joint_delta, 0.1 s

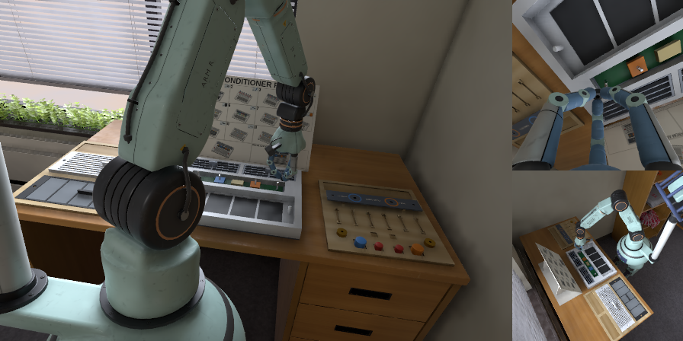R joints 27 18 115 7 38 -63, 363 -198 90, -1 -1 -100, 86 51 -1, 10, tips 0 -12 146, 11 7 146, -12 7 146. Torso joints 193. Base. Camera -364 -177 562, 84 7 -54, 13 -99 7

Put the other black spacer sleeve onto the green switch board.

R484510504505486510490t500505497i494496496m506496497 B500500500
